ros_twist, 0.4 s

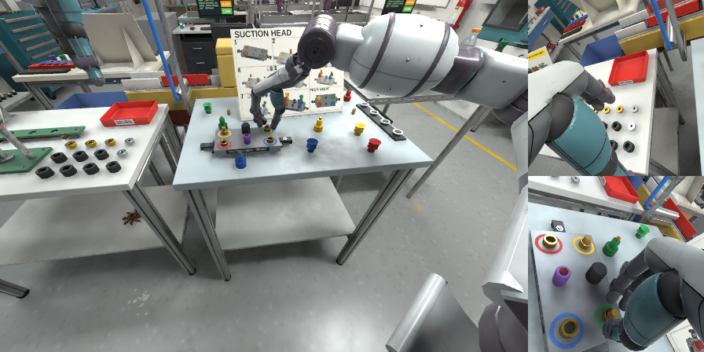R 670 -408 62, 0 0 -100, 95 30 0, 22, tips 21 37 153, 33 79 155, 9 80 154. L 768 -45 265, 0 0 -100, -100 0 0, 119, tips 22 14 152, 30 -130 154, 6 -130 154. Base. Camera 240 -51 377, 55 -44 -71, -62 -78 0

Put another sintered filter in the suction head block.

right_twist: {linear: {x: 0.000, y: 0.000, z: 0.030}, angular: {x: 0.00, y: 0.00, z: 0.00}}
right_gripper: {position: 0.024}
right_thumb: {thumb_x: 0.000, thumb_y: 0.000, thumb_z: 0.000}
right_index: {index_x: 0.000, index_y: -0.002, index_z: 0.002}
right_middle: {middle_x: 0.000, middle_y: -0.003, middle_z: 0.000}
left_twist: {linear: {x: 0.000, y: 0.000, z: 0.000}, angular: {x: 0.00, y: 0.00, z: 0.00}}
left_gripper: {position: 0.119}
left_thumb: {thumb_x: 0.000, thumb_y: 0.000, thumb_z: 0.000}
left_index: {index_x: 0.000, index_y: 0.000, index_z: 0.000}
left_middle: {middle_x: 0.000, middle_y: 0.000, middle_z: 0.000}
cmd_vel: {linear: {x: 0.000, y: 0.000}, angular: {z: 0.000}}
